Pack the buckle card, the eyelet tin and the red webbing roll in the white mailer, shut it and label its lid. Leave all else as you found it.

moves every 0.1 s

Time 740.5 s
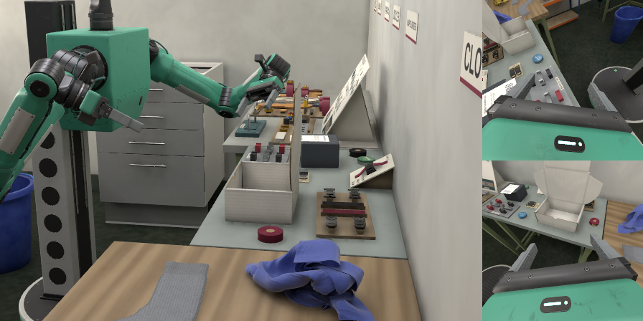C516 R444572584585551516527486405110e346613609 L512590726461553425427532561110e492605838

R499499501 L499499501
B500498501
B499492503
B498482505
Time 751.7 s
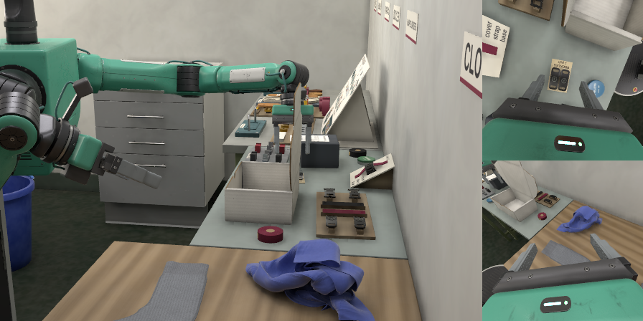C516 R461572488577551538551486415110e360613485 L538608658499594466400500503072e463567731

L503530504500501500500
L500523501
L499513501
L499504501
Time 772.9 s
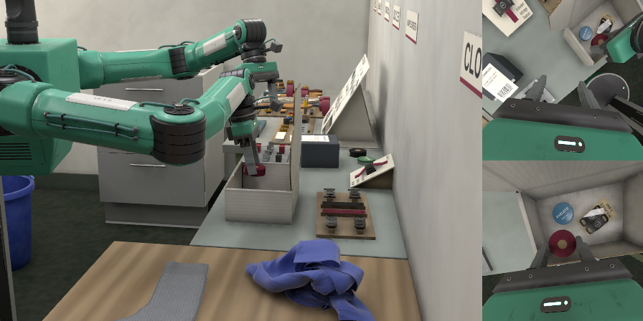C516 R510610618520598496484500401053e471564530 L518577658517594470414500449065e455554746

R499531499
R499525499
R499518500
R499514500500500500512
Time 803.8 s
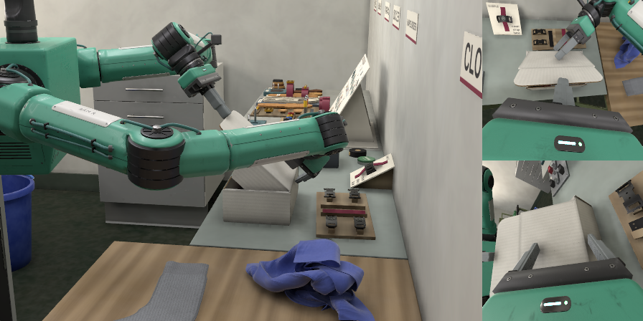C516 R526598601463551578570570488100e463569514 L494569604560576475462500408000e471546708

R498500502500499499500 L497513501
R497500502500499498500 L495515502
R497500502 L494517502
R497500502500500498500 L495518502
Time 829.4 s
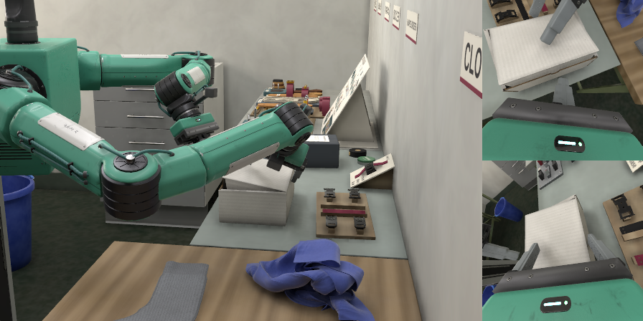C516 R520602600487566574592535485100e453579504 L487600603547579461436500423000e469557717

hold
hold
R498498502 L498499501
hold
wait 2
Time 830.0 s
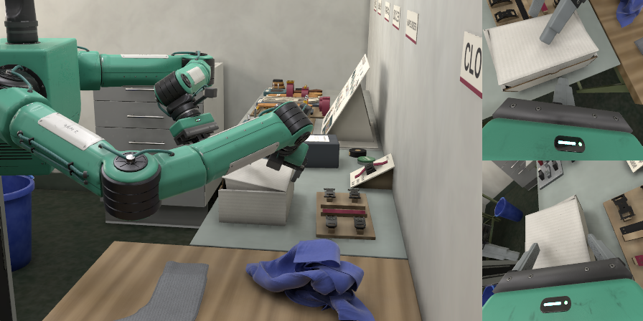C516 R520601600487566574592535485100e453579504 L487600603547579461436500423000e469557717

R502491491499499499500 L497497515
R504483480499499497500 L497496529501502499500
R501479469497500492500 L499494541502508496500
R494483462494501487460 L501494545504514494500e477489551
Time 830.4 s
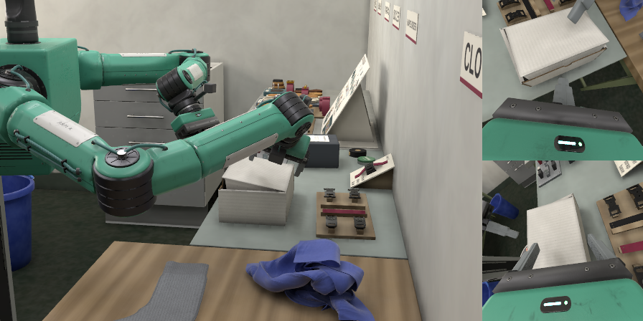C516 R521596591491569571595528484098e451576500 L487598615547578459430504428000e465557727

R485488459491500482460 L504494542505519492500
R478495459490500479460 L508495537506521491500
R471502463490500478460 L511497533507522491500
R468509466491500478460e450488461 L514499531507522491500
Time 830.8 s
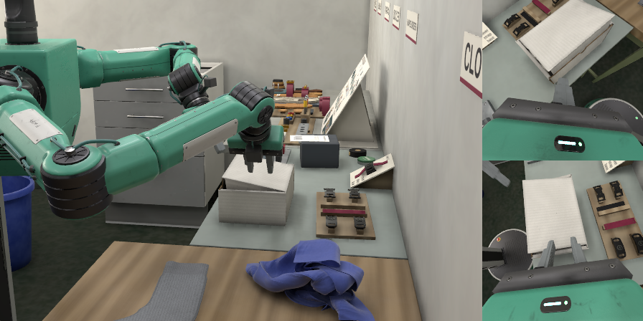C516 R513594576511578562598500482032e435571484 L490597628544576453416518449000e455552747

R467516471491500478468e449490466 L518502528506522490500
R467522477490500479500 L521505525506522490500
R471528485490500479500 L523509519506522491500
R477531491491500480500 L525512514506523491500
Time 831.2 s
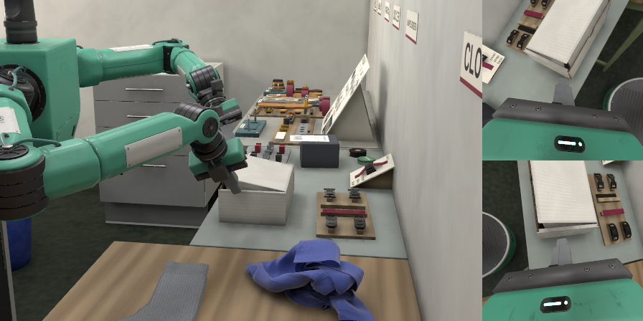C516 R499605566539578549592464485000e414567472 L500599639538575445408535484000e448551756

R485532499494499486500 L523517508506523491500e501503499
R493529506497499492500 L519521503506521491500e506506494
R499525509 L513525497505516493500e509509491
R500520509499500499500 L507528492503511495500
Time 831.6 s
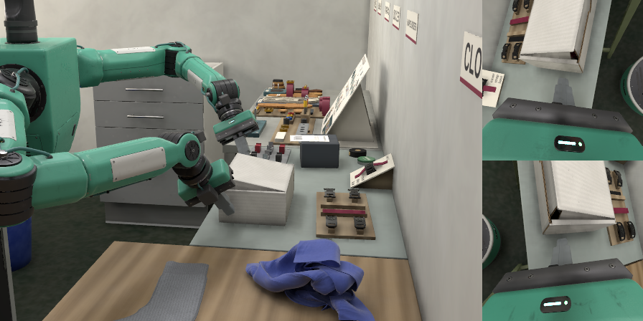C516 R496615567547575547588454487000e410569471 L508607639531575442411544509000e449553754

R499511506 L501526490501506497500
R499503503 L499521490
R499501506 L497513490
R500503510 L497507489
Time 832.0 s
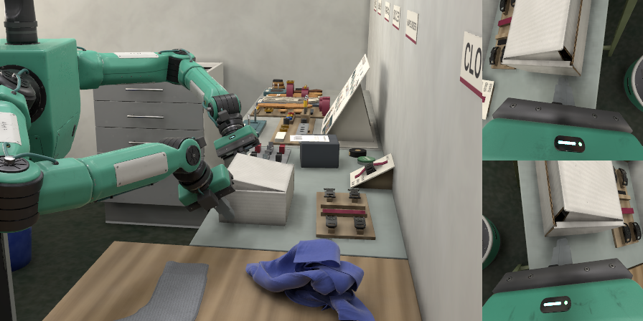C516 R496619570547575546588453488000e411572472 L508617634530575441413547514000e452559750

R501502511 L498502490
R501501508 L498501493
R500499504 L499499497
hold
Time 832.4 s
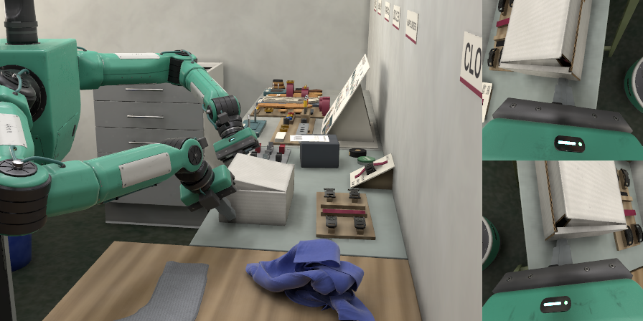C516 R497620572547576545588454487000e414573473 L508618632531575441413547514000e453559748

R499498504501500499500
L498499497
hold
hold
R499497505501499502500 L498497497500501502500
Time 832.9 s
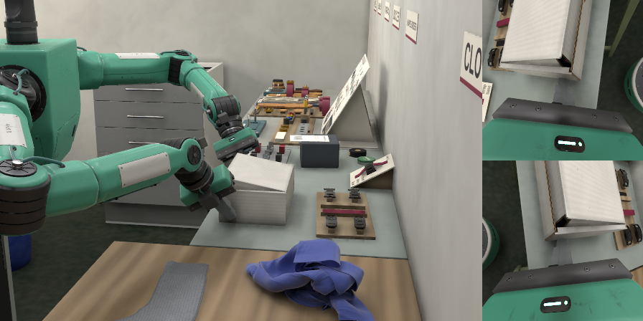C516 R497620572547575545587453487000e414573473 L508618632531575441413547514000e453559748

R500494505501499505500 L499494496500501504500
R503489505502500509500 L501489496501500509500
R504484504503500514500 L502484496501500514500
R505481504504499517500 L504480495501501518500
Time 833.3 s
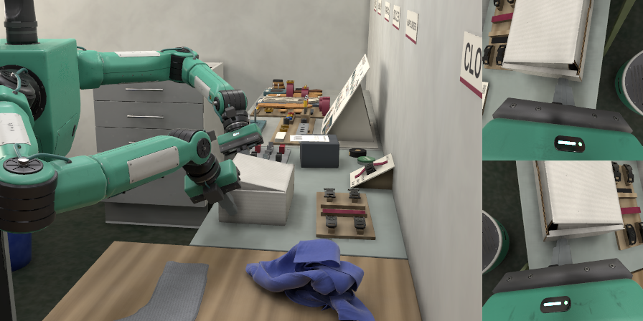C516 R498616572538580546592465486000e417573474 L509614632522580444408535515000e455556746

R506481504504499518500e523496511 L505481495502501519500
R507481504504499518500 L506481495502501519500
R507482504504500516500 L506482495501501517500
R504489504503499510500 L502489495500501510500
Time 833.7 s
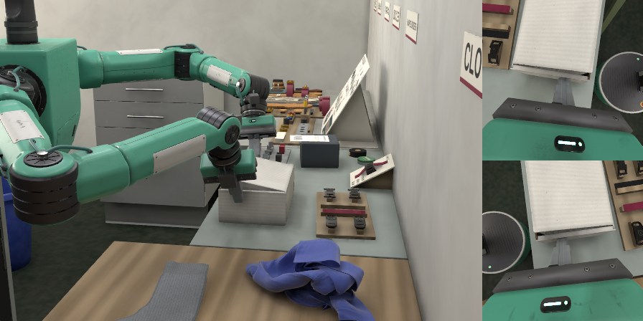C516 R501609571517585550598489485000e425571478 L512607632500585447402510516000e460554738

R501494505502499504500 L499494496499500504500
hold
hold
R498499495 L498499506e498501504
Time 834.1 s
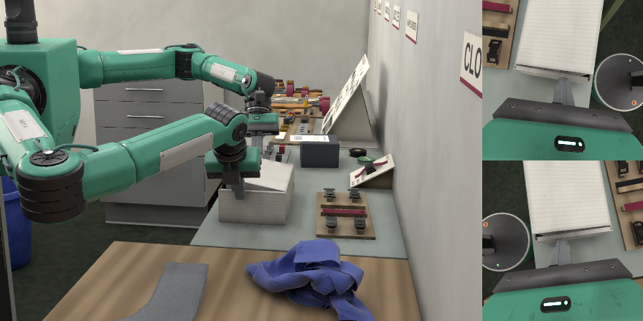C516 R501608571514585551599493485000e427571479 L513606632497585447401507516000e461553737

R494499487501500500500 L497499515e494501511
R482498484502503501500 L487499522498497501500e486500522
R469496489504507501500 L474498522497493502500
R467492497506514502500 L468497516495486503500
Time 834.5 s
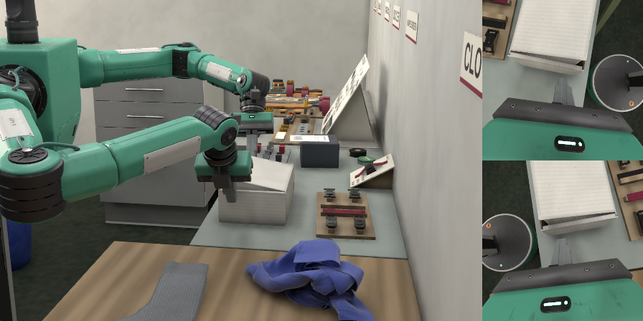C516 R495608566515584553598494481000e418568474 L508606639498584445401505511000e456553745

R472490505508519503500 L470497509493481505500
R479491510510522504500 L474498502491478506500
R483492511511523504540 L478498498491477506540
R486493512510523504540 L479498495492476506540
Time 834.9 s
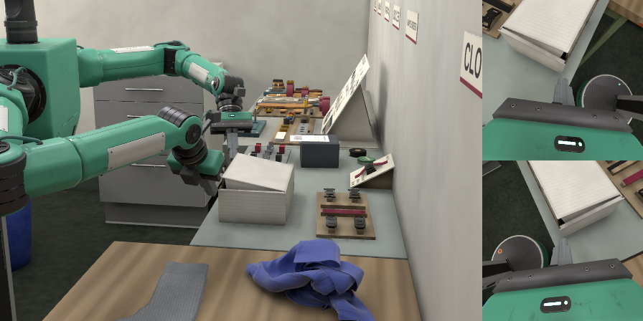C516 R486604569528577557588503452008e407565469 L497605640510577437402497481000e447552756

R487494513510523504540 L481498493492476506540
R490498515510523504540 L483499491492477506540e495494505
R493502517510523504540 L486500490492476506540e499496501
R495505518509523503523 L489501488491476506533
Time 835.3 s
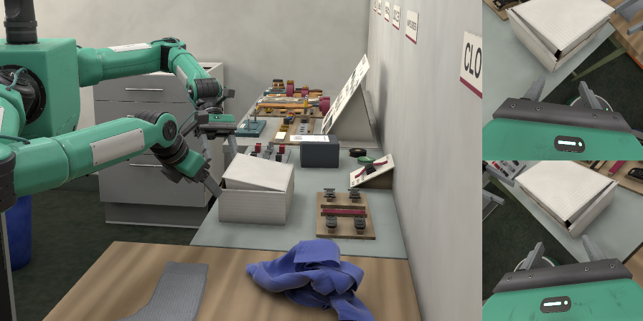C516 R482603574541572556570514430079e404565468 L491605638523572435412487454069e445550759

R496507517509524503500 L492502487491476506500
R496508515509524504500 L496503487491476506500
R498508512509524503500 L500502486491477506500
R502510509509522502500 L506504485492479505500e512527485
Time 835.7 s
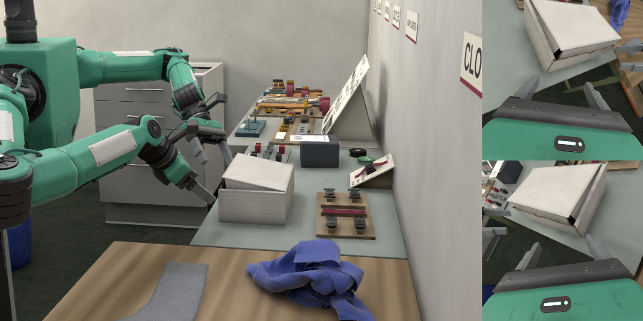C516 R481607581557567547539529412092e409571471 L488606631540567437436471428092e447560756

R507511506508519502500 L511507486493481505500
R513511504505513502500e515517510 L515508487495487503500
R517510504503507501500e514511509 L517508490497493501500
R517507504 L516507492499498500500
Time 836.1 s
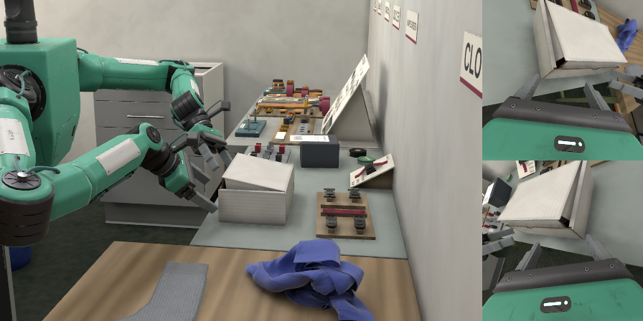C516 R486612583564565541520537409092e415579475 L494610626549564441453463420092e451568750

R514505505 L513505492
R508502505 L506502493
R503500507 L501500493
R500498506 L498499495
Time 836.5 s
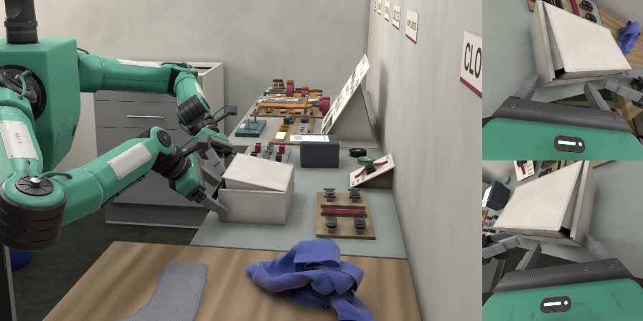C516 R490613585564565541520537409092e418581477 L498611622549564441453462420092e454569746

R500498506 L498499496
L498499496
R499499505
hold
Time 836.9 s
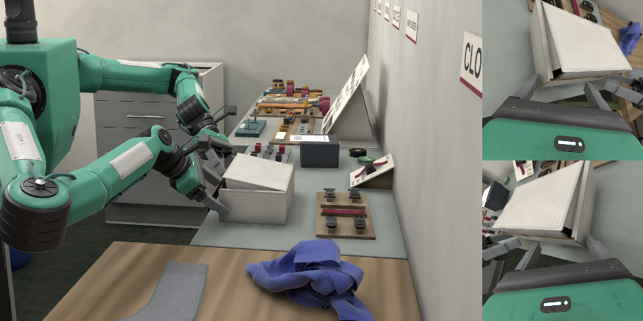C516 R490613586565565539519536409093e419582478 L498611622550565442454463419093e454569745

hold
R500495504501499502500 L499495496499501503500
R502490504502499506500 L500491496500501507500e506485495
R504485504503499510500 L503485496500502510500e508474493
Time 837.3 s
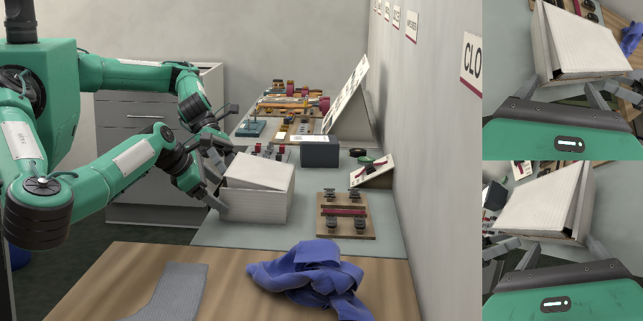C516 R491612586562568539517537409093e421581478 L499610622547568444456462418093e456567744

R505483504504499511500 L504483495500502512500
R503486504503498508500 L502487496
L499493496499501503500
R499497505
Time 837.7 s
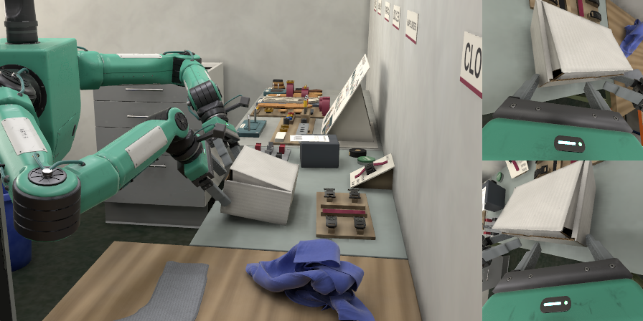C516 R493608585554574541512541410093e424578479 L500606621539574445460459418093e457559742

hold
hold
R501493504502499503500 L500494496498502504500
R504488504503499507500 L503489496499502508500
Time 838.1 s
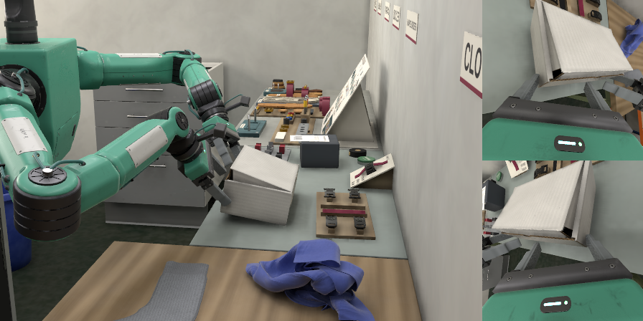C516 R493607585553575541511541410093e425578479 L501605621538575445461459418093e458558742

R508484503504499511500 L506485495500501511500
R510483503504499513500 L508483495500501513500
R512481502504499514500 L510481495500501516500
R513480503504499515500 L512480495500501517500
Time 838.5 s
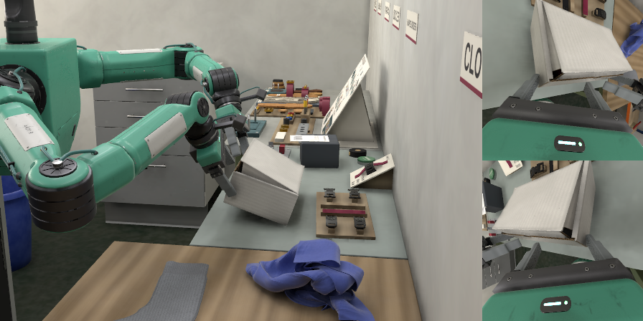C516 R497601585539582543503546411093e430575482 L505599621523582447470455416093e461553737

R514480502504499516500 L513481494500501516500
R515481502505499517500 L514481494500501516500
R517482502505499516500e522493516 L515483494500501517500
R517483502505499516500 L516484494500501517500
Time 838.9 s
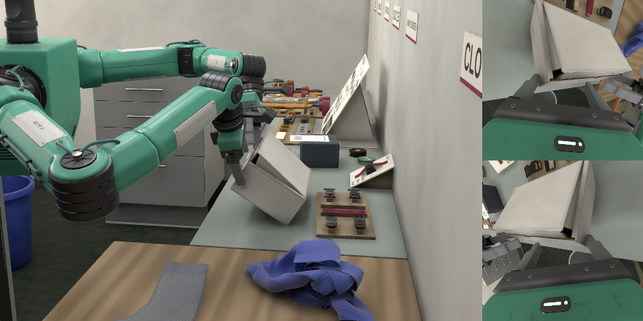C516 R503595584521586546493548413093e439572487 L510593620506586450479452415093e465550728

R517485502504499515500 L516486494500501516500
R516487502504500514500 L515487494500500515500
R514489502504500512500 L512490494500500513500
R512491502504500510500 L510492494499500510500
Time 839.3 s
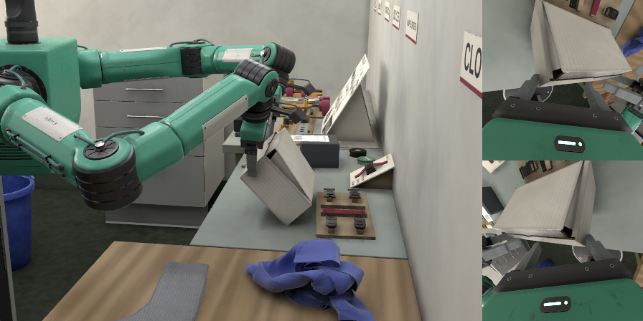C516 R511589582500587550482549415093e446570493 L518588618484587454491452413093e469549717

R509493503503500507500 L507494495499500507500
R506495504503500505500 L505495496498500505500
L501496496498500503500
R500497505
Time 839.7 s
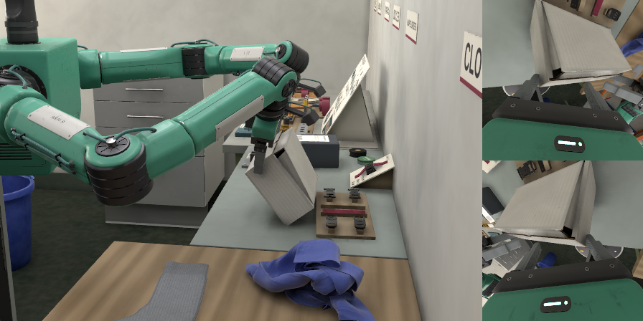C516 R514588582493586551478549415093e450569496 L521586618477586455495452412093e470549711

hold
R499498505
hold
hold
R497499505502500498500 L495499497497500498500
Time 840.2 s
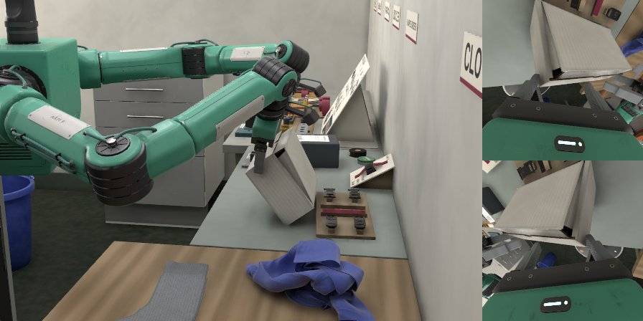C516 R514588582493586551478548415093e450569497 L521586618477586455495453412093e470549711

R493501506501500495500 L492501498497500496500
R489503506501500492500 L488503498497500492500
R485505507500500489500 L485505499497500489500
R482508507500500486500 L481508499496500486500
